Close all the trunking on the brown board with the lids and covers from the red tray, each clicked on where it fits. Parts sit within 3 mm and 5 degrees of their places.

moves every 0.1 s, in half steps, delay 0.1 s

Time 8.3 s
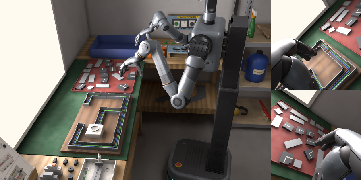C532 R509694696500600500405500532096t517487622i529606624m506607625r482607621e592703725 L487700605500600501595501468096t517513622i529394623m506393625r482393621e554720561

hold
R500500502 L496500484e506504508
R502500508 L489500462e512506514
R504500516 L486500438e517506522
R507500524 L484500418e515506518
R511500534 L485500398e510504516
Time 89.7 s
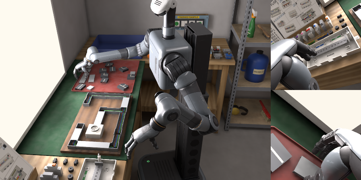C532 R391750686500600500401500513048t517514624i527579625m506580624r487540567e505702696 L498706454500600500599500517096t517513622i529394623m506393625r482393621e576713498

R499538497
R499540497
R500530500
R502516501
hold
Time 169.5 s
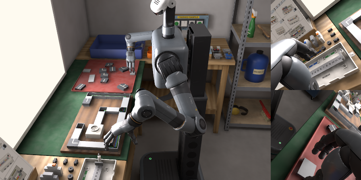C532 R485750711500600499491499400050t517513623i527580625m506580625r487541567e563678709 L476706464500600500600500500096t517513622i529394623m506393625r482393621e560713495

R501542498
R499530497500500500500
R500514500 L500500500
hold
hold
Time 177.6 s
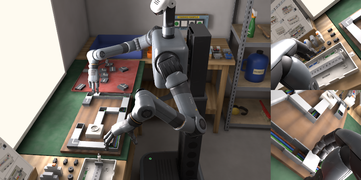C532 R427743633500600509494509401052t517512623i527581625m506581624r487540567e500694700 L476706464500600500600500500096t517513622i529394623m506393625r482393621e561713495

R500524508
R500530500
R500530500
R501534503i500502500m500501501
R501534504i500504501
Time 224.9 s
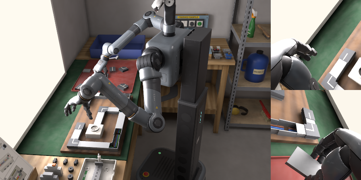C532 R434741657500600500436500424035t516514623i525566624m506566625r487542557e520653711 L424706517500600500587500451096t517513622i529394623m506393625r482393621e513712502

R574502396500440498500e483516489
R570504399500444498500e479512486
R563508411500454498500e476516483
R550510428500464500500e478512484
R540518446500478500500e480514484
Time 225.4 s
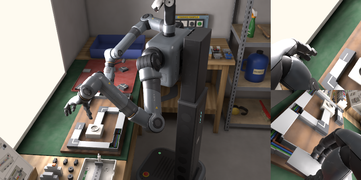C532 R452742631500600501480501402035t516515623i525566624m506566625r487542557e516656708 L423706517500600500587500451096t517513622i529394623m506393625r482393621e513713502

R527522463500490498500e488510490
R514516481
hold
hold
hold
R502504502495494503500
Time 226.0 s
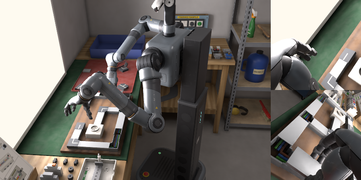C532 R457745624501600501487501401035t516515623i525566624m506566625r487542557e512659706 L423706517500600500587500451096t517513622i529394623m506393625r482393621e512713502

R504508501491490506500
R503504503490494508500
R503498503490498508500
R502504502t506537490r500501499
R502510500
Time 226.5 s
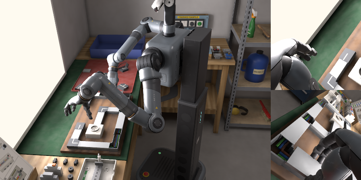C532 R457746624496600493492493401035t516514623i525566624m506566625r487542557e516662708 L423706517500600500587500451096t517513622i529394623m506393625r482393621e512713502

R502510498
R503506495
R503504495501500496500
R501506496504500491500
R499508496510500490500
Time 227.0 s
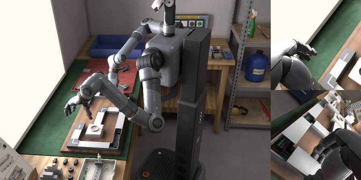C532 R458748624496600493492493401035t517514624i525566624m506565625r486543556e516663707 L423706517500600500587500451096t517513622i529394623m506393625r482393621e512713502

R499508496512500491500
R500504498509500496500
hold
R502500502
hold
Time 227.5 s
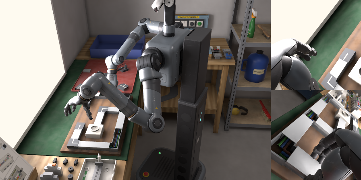C532 R457749623502600500492500400035t517514624i525566624m506565625r486543556e511662704 L423706517500600500587500451096t517513622i529394623m506393625r482393621e512713502

Rt502529494i499487497m500487495
Rt501510499i500496499m500495498
Rt500499500i500501500m500501500
Rt500499500
Rt501498500i500501500m500501500
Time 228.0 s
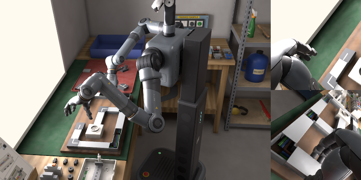C532 R457749623502600500492500400037t517513624i525567625m506567625r486543556e512662704 L423706517500600500587500451096t517513622i529394623m506393625r482393621e512713502

Rt501498500i500502500m500502500
Rt501496500i501507500m500507500r500499502
Rt500494499i501513499m500515499r500499505
Rt499498500i501511500m500512500r500499505
Rt499502500r500499505
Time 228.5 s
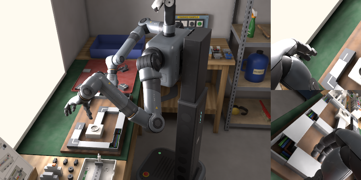C532 R458749623502600500492500400049t518509623i526575625m506574625r487542558e512662704 L424706517500600500587500451096t517513622i529394623m506393625r482393621e512713502

R500498500t499505500m500501500r500499505
R500492500t500504500r500499505
R500484500e498484500
R500474500
R500466502
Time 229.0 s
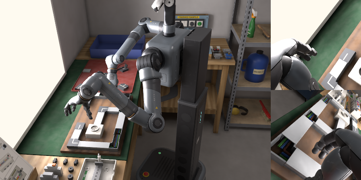C532 R458748623502600500492500400053t517512623i527581625m506581625r487541566e512661705 L423706517500600500587500451096t517513622i529394623m506393625r482393621e512713502

R502476518508500500500
R501492535515500501500
R501502543518500500500
R503504540516500501500
R503512524510500500500
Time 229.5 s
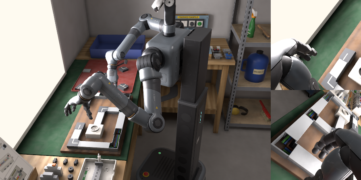C532 R458743630501600509492509401053t517512623i527581625m506581625r487541566e513655706 L424706517500600500587500451096t517513622i529394623m506393625r482393621e513713502

R500522508
R500530500
R500532498e490510492
R500532502i500501500e492510493
R500534508
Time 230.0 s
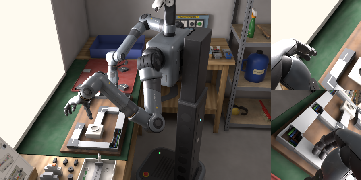C532 R458747632501599512492512401050t517512623i526578624m506579624r487541566e512655706 L424706517500600500587500451096t517513622i529394623m506393625r482393621e513713502

R500534510i500505501m500504501
R500532510i501507502
R500522510i501508502m500506501
R500510510m500507502
R502498508i501508502
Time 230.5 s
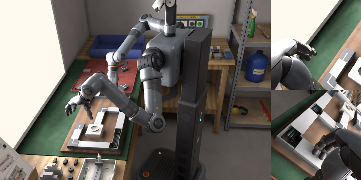C532 R458747632501599511492511401050t517512623i526578624m506579624r487541566e513656706 L424706517500600500587500451096t517513622i529394623m506393625r482393621e513713502

R501488504i501507501m500504501
R500488500
Ri500499499m500498499
Ri500496499m500497499
hold
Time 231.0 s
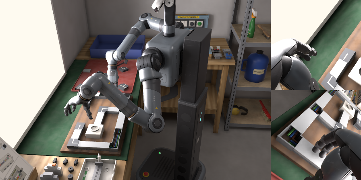C532 R458745633501599513492513401056t517512623i527585625m506584625r487541566e513654706 L424706517500600500587500451096t517513622i529394623m506393625r482393621e512713502

R500496500i500497500m500498500
R502474500
R502454500
R500464500
hold
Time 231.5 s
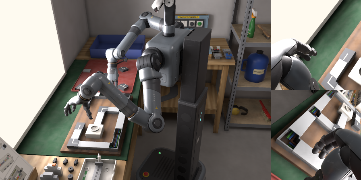C532 R458740633501599514492514401052t517512623i527581625m506581624r487541566e514652707 L423706517500600500587500451096t517513622i529394623m506393625r482393621e512713502

hold
hold
hold
hold
Rt500498501i500504501m500496498
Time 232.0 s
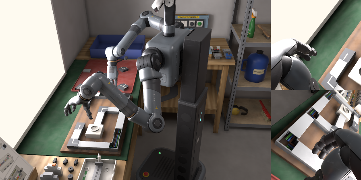C532 R458738633502599514492514401052t517512623i527581625m506581624r487541566e514651707 L423706517500600500587500451096t517513622i529394623m506393625r482393621e512713502

Rt500490501i501512501m500483489
Rt500482500i502519500m500469472
Rt500479498i502519498m500469459
Rt500484498i501513498m500482465
Rm500493479
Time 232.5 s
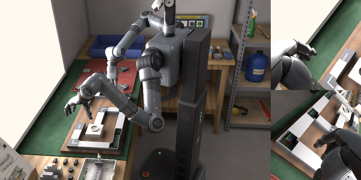C532 R458738633501599514492514401063t517496624i528599625m506551597r487541566e514651707 L423706517500600500587500451096t517513622i529394623m506393625r482393621e512713502

Rm500499492
Rm500499496
hold
hold
hold
R504500526500516500500t500511502i499497501e519486512
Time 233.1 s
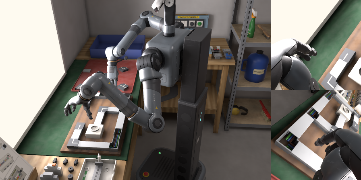C532 R458738633501599514492514401071t517487622i529605624m506544575r487541566e514651707 L423706517500600500587500451096t517513622i529394623m506393625r482393621e512713502

R507502554498534500500t500516502i499491501e543480528
R511502578496552501500t500517501i499489501
R514502593497564503500t500513500i499489500
R515504599497572503500t500506500i499489500
R514504595497574503500t500505500i499493500
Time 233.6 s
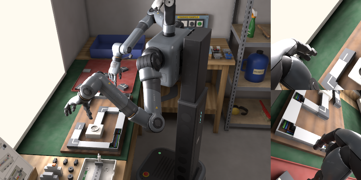C532 R461739651506599510451512413045t517507623i528592625m506544575r487541566e528647715 L424706517500600500587500451096t517513622i529394623m506393625r482393621e513713502

R514504591497576503500t500512500i499492501m500500499
R513502589497576503500t500502500i500499500m500500499
R513502587497576505500t500501500i500498500m500500501
R513504587499578504500t501511499i499487499m500500499r500500499
R513502587499578504500t502526496i498474496m500500497r500500497
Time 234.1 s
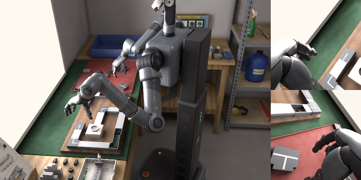C532 R465740675508600502406508466035t517512623i527584625m506544575r487541566e553650721 L424706517500600500587500451096t517513622i529394623m506393625r482393621e513713502

R512502585499576506500t500496500i500501500m500500501r500500501
R512502585501576506500t499491501i500506501m500500501
R513502587501576506500t499482501i501515501m500500502e528504498
R513502587501576506500t500492500e516502499
R514504591501578504500e506506499
